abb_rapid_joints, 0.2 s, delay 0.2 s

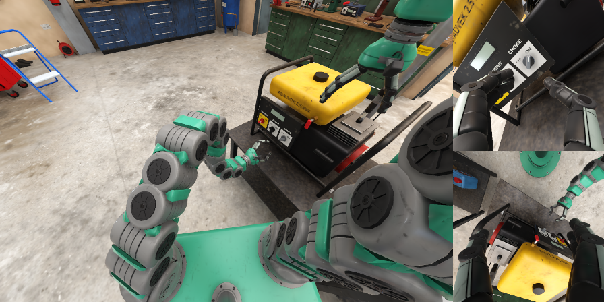R joints 32 -1 0 19 0 36 -93, 352 -400 617, 0 0 -100, 48 87 0, 126, tips 0 -75 146, 12 74 147, -12 74 147. L joints -32 21 2 33 -34 -33 34, 540 -302 200, 46 -89 0, -60 -31 -74, 49, tips 0 34 145, 12 -32 146, -12 -32 146. Camera 25 -8 865, 61 -7 -79, -11 -99 0
T_ROB_R: MoveAbsJ [31.8,-1.1,0.0,18.6,0.0,36.3,-92.8], vmax, fine, tool0;
T_ROB_R: g_MoveTo 126.1;
T_ROB_R: Set_thumb [0.0,-74.9,145.6];
T_ROB_R: Set_index [11.5,73.6,146.7];
T_ROB_R: Set_middle [-11.5,73.6,146.7];
T_ROB_L: MoveAbsJ [-32.4,20.5,2.2,32.6,-34.2,-32.9,33.9], vmax, fine, tool0;
T_ROB_L: g_MoveTo 49.1;
T_ROB_L: Set_thumb [0.0,34.0,145.1];
T_ROB_L: Set_index [11.5,-32.3,146.4];
T_ROB_L: Set_middle [-11.5,-32.2,146.1];

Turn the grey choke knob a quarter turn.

T_ROB_L: MoveAbsJ [-31.9,20.6,1.9,32.7,-34.5,-33.0,34.0], vmax, fine, tool0;
T_ROB_L: g_MoveTo 49.6;
T_ROB_L: Set_thumb [0.0,34.2,144.9];
T_ROB_L: Set_index [11.5,-32.4,146.2];
T_ROB_L: Set_middle [-11.5,-32.6,146.0];
